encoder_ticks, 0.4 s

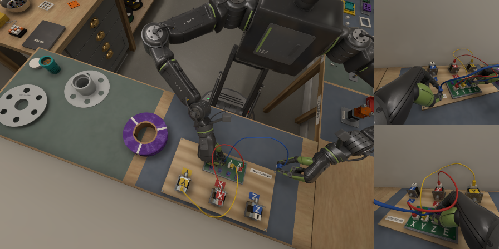R joints 85 47 -100 103 46 -24 102, 556 -60 63, 6 73 -69, 100 -4 5, 0, tips 18 41 125, 18 52 126, 6 45 63, -10 43 56, -22 42 51. L joints 84 63 -89 114 67 -31 80, 513 134 115, 6 -72 -69, -100 -5 -3, 3, tips 15 -34 125, 16 -59 127, 7 -45 63, -10 -43 56, -22 -42 51. Torso joints 363. Base. Camera 702 -200 717, -35 -5 -94, -33 94 7
3015,2583,907,3223,2573,1776,3203,0,18,41,125,18,52,126,6,45,63,-10,43,56,-22,42,51,3001,2769,1034,3349,2816,1695,2962,3,15,-34,125,16,-59,127,7,-45,63,-10,-43,56,-22,-42,51,363,0,0,2048

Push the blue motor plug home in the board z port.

3017,2588,908,3229,2577,1773,3200,18,14,23,124,14,70,125,6,44,74,-10,41,65,-21,40,57,3004,2769,1035,3347,2821,1694,2958,0,16,-45,122,18,-47,122,7,-45,63,-10,-43,56,-21,-41,51,363,0,0,2048
